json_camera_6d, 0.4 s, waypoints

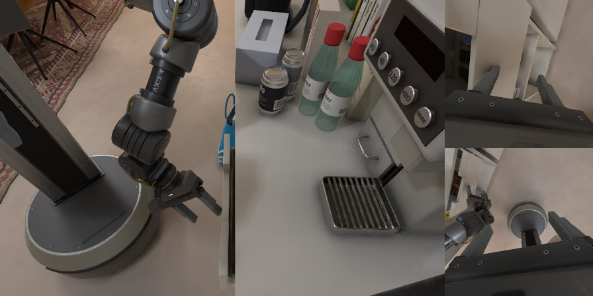R -274 18 231, 2 62 78, -73 54 -41, 110. L -45 163 593, 61 69 38, -76 38 53, 73. Camera 617, -2 -62 -78
{"right": {"position": [-0.274, 0.018, 0.231], "rotation": [0.683, 0.562, -0.466, -0.730, 0.544, -0.414], "gripper": 0.110}, "left": {"position": [-0.045, 0.163, 0.593], "rotation": [-0.223, 0.619, -0.753, -0.757, 0.377, 0.534], "gripper": 0.073}}

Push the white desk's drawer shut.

{"right": {"position": [-0.273, 0.019, 0.231], "rotation": [0.683, 0.563, -0.465, -0.730, 0.544, -0.414], "gripper": 0.110}, "left": {"position": [-0.002, 0.165, 0.591], "rotation": [-0.234, 0.625, -0.744, -0.696, 0.427, 0.578], "gripper": 0.075}}
